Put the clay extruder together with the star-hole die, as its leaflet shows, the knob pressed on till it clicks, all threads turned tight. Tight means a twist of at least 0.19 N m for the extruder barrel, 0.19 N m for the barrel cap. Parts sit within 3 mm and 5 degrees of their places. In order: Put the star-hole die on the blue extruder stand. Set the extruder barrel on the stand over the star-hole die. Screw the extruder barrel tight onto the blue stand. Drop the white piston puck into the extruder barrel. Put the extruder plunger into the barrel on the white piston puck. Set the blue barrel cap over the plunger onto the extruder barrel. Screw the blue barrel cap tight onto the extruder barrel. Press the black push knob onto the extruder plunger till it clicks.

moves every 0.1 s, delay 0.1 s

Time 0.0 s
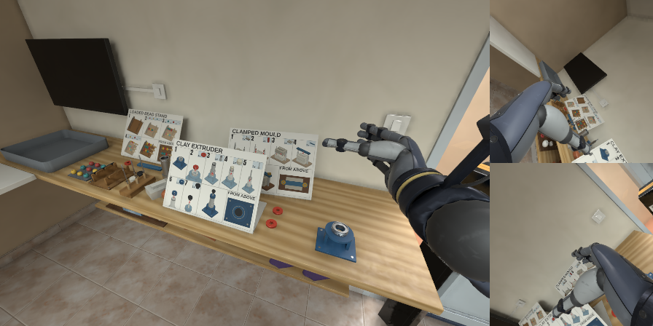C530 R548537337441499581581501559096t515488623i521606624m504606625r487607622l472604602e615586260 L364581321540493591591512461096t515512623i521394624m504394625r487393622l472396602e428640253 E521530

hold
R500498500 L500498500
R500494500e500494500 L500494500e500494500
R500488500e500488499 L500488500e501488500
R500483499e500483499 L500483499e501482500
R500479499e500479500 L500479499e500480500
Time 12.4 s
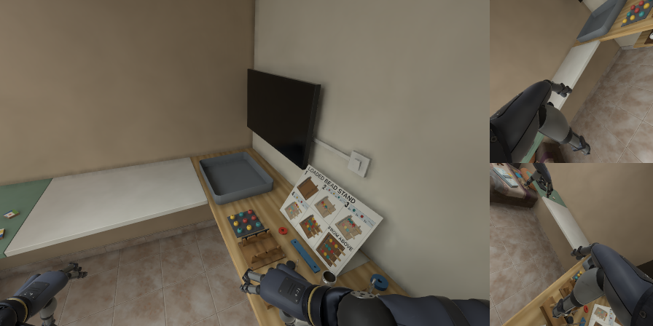C530 R513622308487595530421472555096t515488623i524605624m506606625r490540566l479539559e615568263 L387642321478595524494524403096t515512623i524395624m506394625r490460566l479461560e418629215 E521530

hold
B501500497
B500500490
B500500482
B499500474
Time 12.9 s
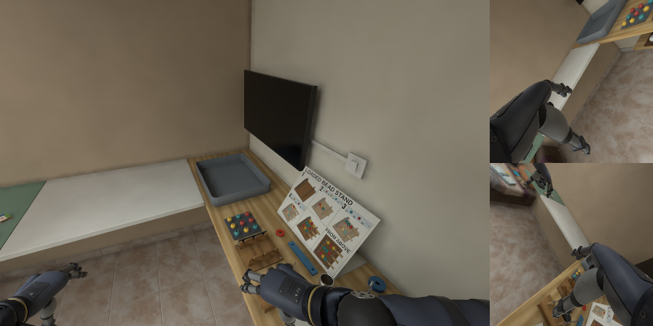C530 R513622309488595530421472555096t515488623i524605624m506606625r490540566l479539559e616568266 L387641322479594525494524403096t515512623i524395624m506394625r490460566l479461560e419629217 E521530

L502500502 B500500467
R501500500 B500500460
L501499500 B500500453
R501500499 B500500447
B500500441
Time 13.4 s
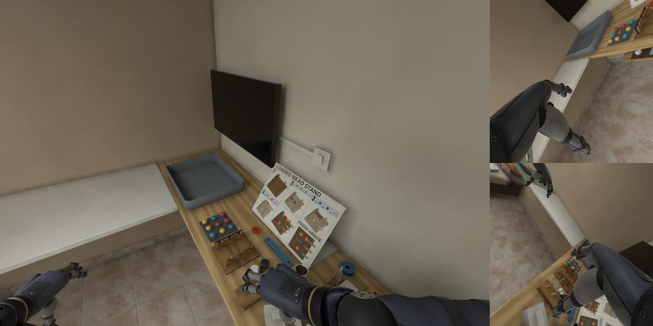C530 R513622309487595530421472555096t515488623i524605624m506606625r490540566l479539559e615568267 L387641322479595525494524403096t515512623i524395624m506394625r490460566l479461560e419630216 E521530

R501500500 L501500501 B500500436
B500500431
B500500427
B500500424
B500500421
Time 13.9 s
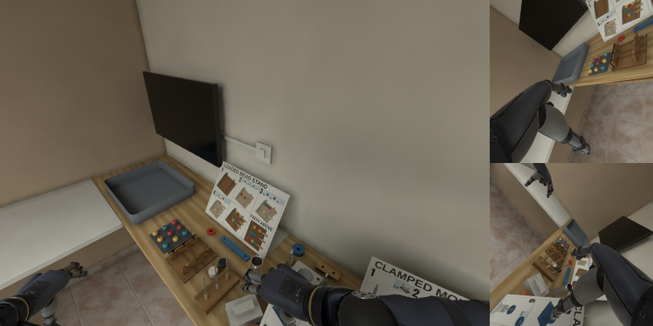C530 R513622308487595530421472555096t515488623i524605624m506606625r490540566l479539559e615568268 L388641322479595525494524403096t515512623i524395624m506394625r490460566l479461560e419630215 E521530

B500500419
B500500418
B500500418
B500500418
B500500420
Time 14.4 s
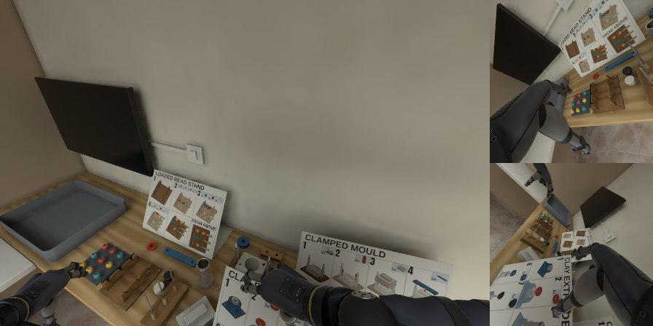C530 R513622308487595530421472555096t515488623i524605624m506606625r490540566l479539559e615568268 L388641322479595525494524403096t515512623i524395624m506394625r490460566l479461560e419630215 E521530

B500500422
B500500424
B500500427
B500500432
B500500437
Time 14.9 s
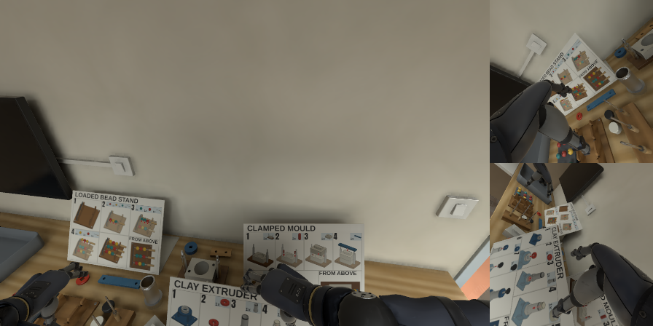C530 R513622309487595530421472555096t515488623i524605624m506606625r490540566l479539559e615568268 L388641322479595525494524403096t515512623i524395624m506394625r490460566l479461560e419630215 E521530

B500500442
B500500447
B500500454
L499500499 B500500461
B500500469
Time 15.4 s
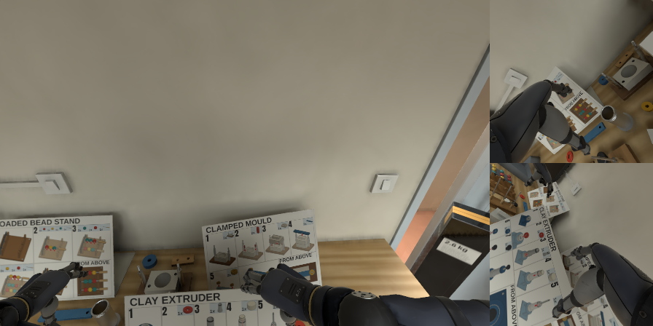C530 R513622309487595530421472555096t515488623i524605624m506606625r490540566l479539559e615568266 L388641322478595525494524403096t515512623i524395624m506394625r490460566l479461560e419630216 E521530

R499500500 B500500476
B500500484
L499500499 B500500491
R499500500
hold
